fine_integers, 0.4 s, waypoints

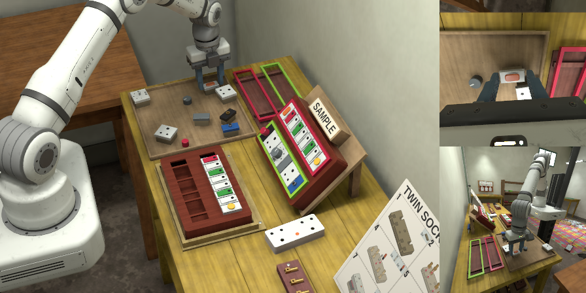R 549 449 39, 0 0 -100, 100 9 0, 48. Base. Camera 177 -1162 1225, 18 74 -65, 96 -28 -6
54889,44890,3898,-21147,-23223,-14,4754,0,0,0

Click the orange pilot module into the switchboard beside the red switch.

54906,44893,3994,-21149,-23224,-32,3224,9,3,-3
